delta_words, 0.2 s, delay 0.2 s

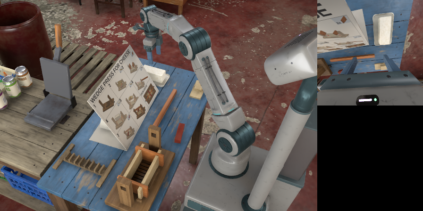R -20 871 1205, 9 99 -5, 42 1 91, 80. Base. Camera 1888, 0 71 70, 100 0 0

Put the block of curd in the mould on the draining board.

R left 13 down 53 away 84 tipaway 2 tipleft 4 B500500500
